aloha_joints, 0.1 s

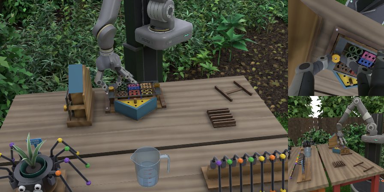R joints 82 25 7 121 -15 40 -156, 174 -438 106, 0 0 -100, 26 96 0, 21, tips 0 -24 175, 30 119 162, 0 21 177, -30 115 165. Torso joints 765. Base. Camera 1219 -1091 863, -64 53 -56, 65 76 -4
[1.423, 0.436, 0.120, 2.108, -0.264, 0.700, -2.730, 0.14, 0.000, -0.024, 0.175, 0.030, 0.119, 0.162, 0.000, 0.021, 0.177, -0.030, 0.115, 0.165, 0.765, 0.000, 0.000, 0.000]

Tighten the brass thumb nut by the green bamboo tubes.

[1.354, 0.432, 0.041, 2.109, -0.204, 0.699, -2.450, 0.04, 0.000, -0.011, 0.171, 0.030, 0.111, 0.168, 0.000, 0.000, 0.169, -0.030, 0.111, 0.168, 0.765, 0.000, 0.000, 0.000]
